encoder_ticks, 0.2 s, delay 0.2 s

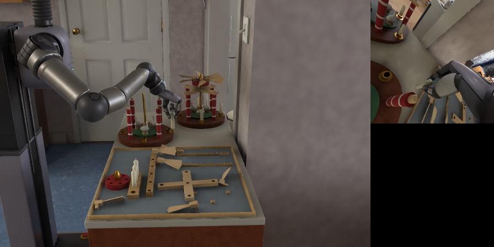R joints 52 39 117 114 -148 -84 64, 504 -49 119, 0 3 -100, 100 -1 0, 3, tips 13 27 104, 13 48 105, 5 38 52, -9 36 47. Torso joints 816. Base. Camera 503 -1403 598, 3 94 -35, 100 -4 -1
2645,2493,3378,3344,359,1087,2778,3,13,27,104,13,48,105,5,38,52,-9,36,47,816,0,0,2048

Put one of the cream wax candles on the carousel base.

2710,2367,3235,3291,316,1069,2911,0,14,40,100,15,35,100,5,38,52,-9,36,47,816,0,0,2048
